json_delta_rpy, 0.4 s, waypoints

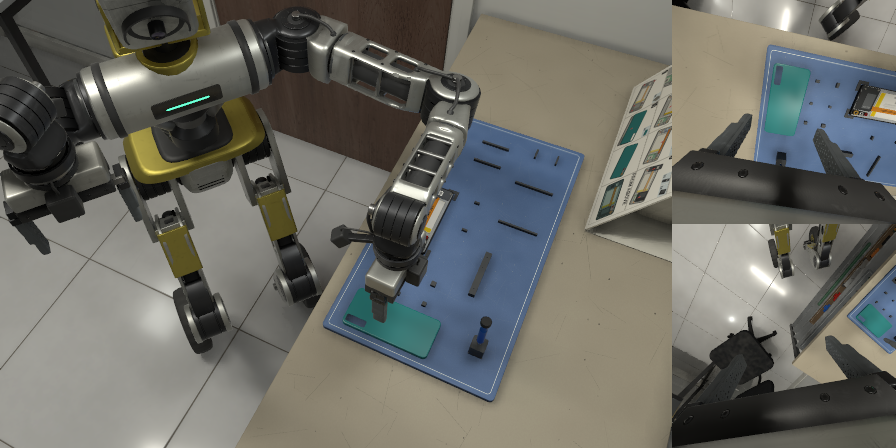R 359 -183 381, 0 0 -100, 0 100 0, 110. L 497 195 139, 0 0 -100, -61 79 0, 86. Base. Camera 910 -45 1059, -52 19 -83, 40 92 -4

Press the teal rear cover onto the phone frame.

{"right": {"position": {"x": 0.1, "y": 0.0, "z": 0.0}}, "left": {"position": {"x": -0.7, "y": 0.6, "z": -100.2}, "rotation": {"roll": 0.1, "pitch": 0.1, "yaw": 0.1}}, "base": {"forward": -0.1, "left": 0.0, "turn_left": 0.0}}
